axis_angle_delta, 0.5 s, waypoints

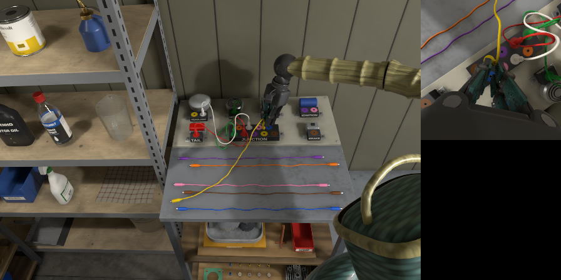R 842 -31 912, -13 28 -95, 89 46 1, 10. Base. Camera -71 274 1845, 68 -5 -73, -17 -98 -9

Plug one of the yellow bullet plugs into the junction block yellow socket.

position: -0.5 0.0 -0.6; gripper: 0.0
base: 0.0 0.0 0.0
